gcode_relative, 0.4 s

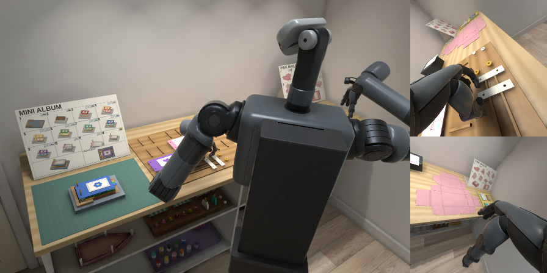R 538 -282 338, 0 0 -100, 100 0 0, 96, tips 17 -13 122, 29 106 123, 6 107 125, -18 107 121. L 425 299 27, -1 0 -100, -84 54 1, 12, tips 18 -27 107, 26 -66 109, 6 -44 75, -13 -40 67. Base. Camera -700 115 847, 84 15 -52, 21 -97 7

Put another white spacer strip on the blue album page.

T2 G91 G1 X0.0 Y0.1 Z-10.8 A0.0 B0.1 C-0.7 S11.8
